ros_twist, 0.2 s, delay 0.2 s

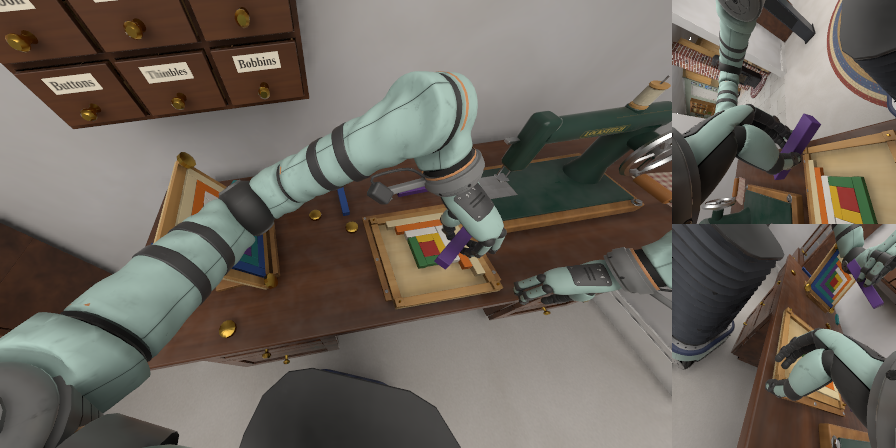R 399 -304 76, 0 0 -100, 0 100 0, 26, tips 13 20 104, 20 59 105, 6 59 105. L 411 -124 211, 21 -15 -97, 60 80 0, 15, tips 13 -24 104, 20 -52 105, 5 -51 106. Base. Head 11 41. Camera 206 15 513, 56 15 -82, 19 -98 -5

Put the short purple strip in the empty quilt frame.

right_twist: {linear: {x: 0.000, y: 0.000, z: 0.000}, angular: {x: 0.00, y: 0.00, z: 0.00}}
right_gripper: {position: 0.026}
right_thumb: {thumb_x: 0.000, thumb_y: 0.000, thumb_z: 0.000}
right_index: {index_x: 0.000, index_y: 0.000, index_z: 0.000}
right_middle: {middle_x: 0.000, middle_y: 0.000, middle_z: 0.000}
left_twist: {linear: {x: 0.038, y: -0.057, z: -0.199}, angular: {x: 0.00, y: -0.01, z: -0.88}}
left_gripper: {position: 0.001}
left_thumb: {thumb_x: 0.000, thumb_y: 0.000, thumb_z: 0.000}
left_index: {index_x: 0.000, index_y: 0.000, index_z: 0.000}
left_middle: {middle_x: 0.000, middle_y: 0.000, middle_z: 0.000}
cmd_vel: {linear: {x: 0.000, y: 0.000}, angular: {z: 0.00}}
head: {pan: 0.00, tilt: 0.00}
